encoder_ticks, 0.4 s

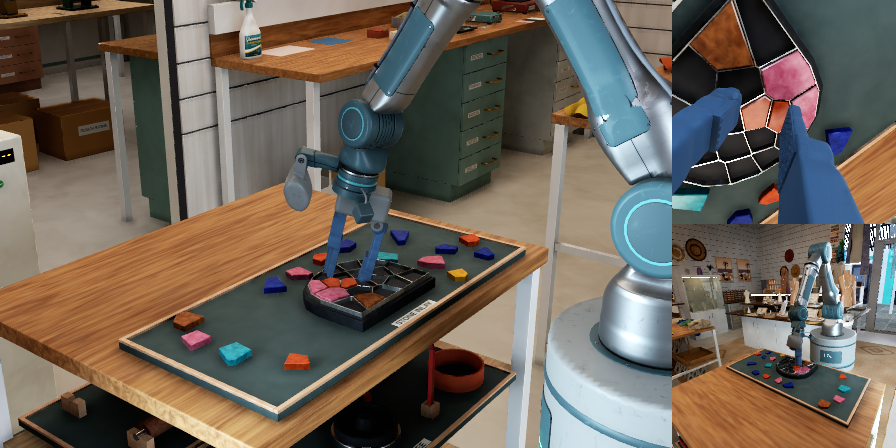R joints 19 26 120 15 23 45, 529 -151 952, 22 4 -97, 95 21 22, 39. Torso joints 210. Base. Camera 134 1070 1516, 29 -89 -35, -95 -30 -1
2264,2343,3412,2219,2306,2560,39,210,0,0,2048

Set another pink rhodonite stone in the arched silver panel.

2119,2397,3291,2036,2370,3047,40,210,0,0,2048
